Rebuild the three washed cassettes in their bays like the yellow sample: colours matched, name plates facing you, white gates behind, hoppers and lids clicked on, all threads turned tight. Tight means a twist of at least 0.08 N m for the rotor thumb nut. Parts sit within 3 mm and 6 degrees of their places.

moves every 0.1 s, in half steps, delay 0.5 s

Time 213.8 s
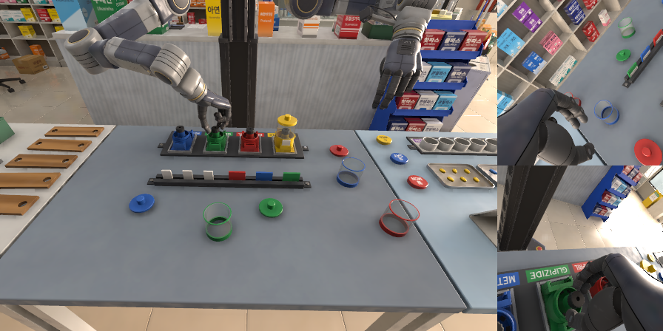C540 R475593407500600500557500582030t515524624i523569625m506569625r490540566l478539560e396542419 L584561390500600500535500594029t515475625i523431626m506431625r490460566l479461560e617520487

Ri500497500
Rt500499500i500499500m501500500
Rt500506498i500498499m500497499l501500499
R498500502500502500500t501515495i499495498m500493497r500500497l501500497
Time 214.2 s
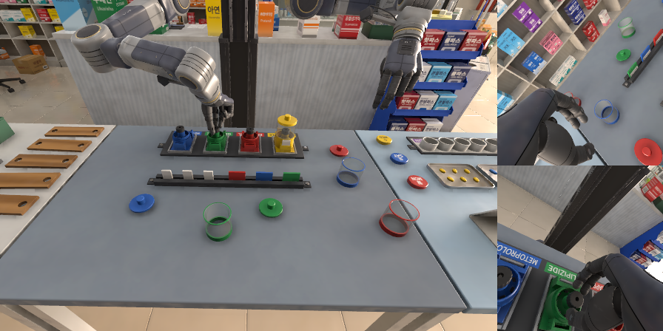C540 R475593407500600501523499597024t515527624i523567625m506565625r490540566l478539560e405540413 L584561390500600500535500594029t515475625i523431626m506431625r490460566l479461560e617520488

R498502502500526500500t501516495
R498502502498558500500t501513497m500493498r500500497e454516534
R496502504498582500500t501513497i499495499r500500497l500500498
R496502504500598500500t502514496i499494499m499492497l500500498e428528568
R498502502500606500500t503517494i499493498m499490496r500500497l501501498
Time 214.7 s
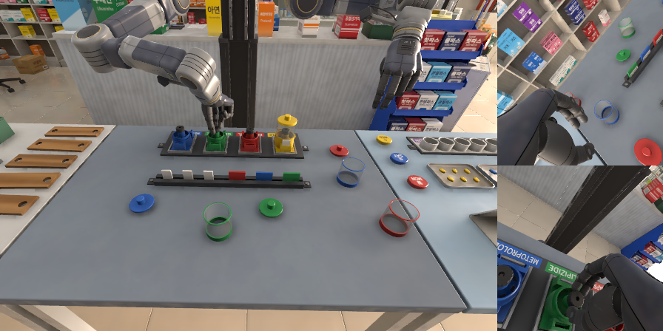C540 R475593407500600500524500597020t515529624i524564625m506564625r490540566l479539559e405540413 L584561390500600500535500594029t515475625i523431626m506431625r490460566l479461560e617520488

R498504502500606500500t503518494r500500497l501501498e436524582
R498504502500602498500l500501498
R498502502498598500500r499501498l500500498
R498504504500596502500r499501498l500500498
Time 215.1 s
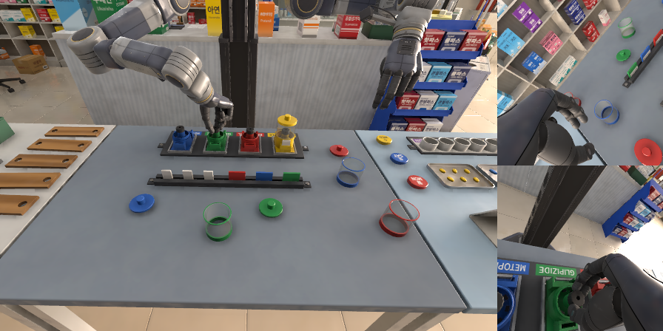C540 R475593407499600500566501575018t514531624i523564624m506564625r490540561l479540556e392544423 L584561390499600500535500594029t515475625i523431626m506431625r490460566l479461560e617520488

R498504504500596500500
R500504504500598500500
R500504502498602500500i499492498r500502499l500501499
R500502502498606502500
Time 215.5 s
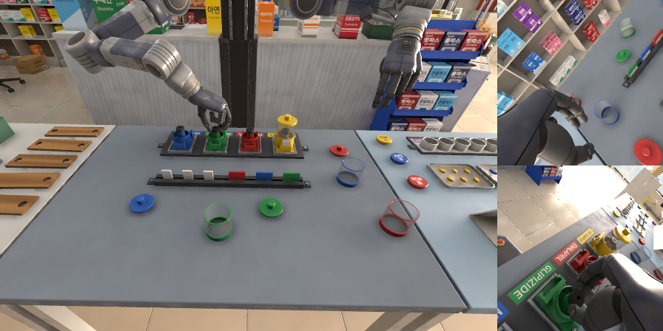C540 R475593407500600501600500505017t515532624i523564624m506563625r491540558l479541553e381549440 L584561390500600500535500594029t515475625i523431626m506431625r490460566l479461560e617520487

R500502500500608502500
R500502500500600500500
R498502502500582502500
R498502504500558504500
